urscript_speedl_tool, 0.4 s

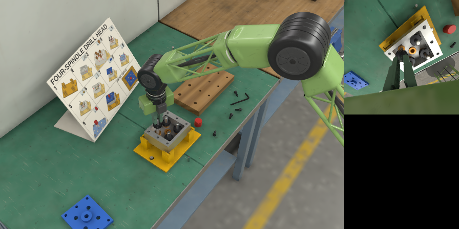R -50 1069 895, 0 100 0, 87 0 49, 11. Base. Camera 1202, 0 75 66, 100 0 0

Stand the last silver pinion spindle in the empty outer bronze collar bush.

speedl(in_tool([0.000, 0.000, 0.023, 0.00, 0.00, 0.00]), a=5)
rq_move(255)
set_base([0.000, 0.000, 0.000])
